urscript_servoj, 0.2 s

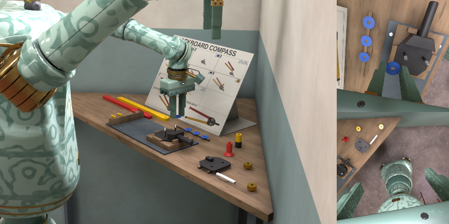R joints 140 17 -105 76 -94 124 -161, 472 -86 444, 0 0 -100, -10 -100 0, 110. L joints 94 59 -101 102 112 -92 11, 475 321 92, 0 1 -100, -87 -49 -1, 25. Torso joints 327. Base. Camera 169 -1223 662, 17 93 -34, 98 -17 0
servoj([2.4401, 0.2988, -1.8315, 1.3181, -1.6360, 2.1588, -2.8152]) # right
rq_move(0) # right
servoj([1.6423, 1.0227, -1.7693, 1.7788, 1.9545, -1.5977, 0.1908]) # left
rq_move(198) # left
set_torso([0.327])
set_base([0.000, 0.000, 0.0000])

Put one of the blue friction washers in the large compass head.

servoj([1.6295, 0.9899, -1.7756, 1.8197, 1.9335, -1.5840, 0.2611]) # left
rq_move(215) # left
set_base([0.000, 0.000, 0.0002])
